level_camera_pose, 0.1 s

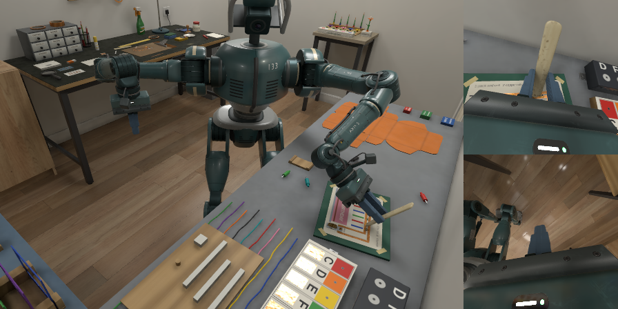R -298 501 850, 0 100 0, -93 0 -38, 0. L 407 571 561, 68 52 -52, -60 -1 -80, 23. Base. Camera 635, 2 57 82, 100 -3 0
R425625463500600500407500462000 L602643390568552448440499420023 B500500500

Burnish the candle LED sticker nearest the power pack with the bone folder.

R426625462 L603644393568553449440500420000
